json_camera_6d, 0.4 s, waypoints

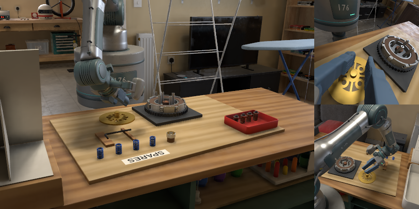R -119 -13 1140, 30 32 90, 92 14 -36, 29. Base. Camera 431, 1 -95 -32
{"arm": {"position": [-0.119, -0.013, 1.140], "rotation": [0.241, -0.936, 0.257, 0.922, 0.138, -0.362], "gripper": 0.029}, "base": [0.000, 0.000, 0.000]}

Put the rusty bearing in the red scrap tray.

{"arm": {"position": [-0.049, -0.064, 1.145], "rotation": [-0.068, -0.723, 0.688, 0.997, -0.019, 0.079], "gripper": 0.029}, "base": [0.000, 0.000, 0.000]}
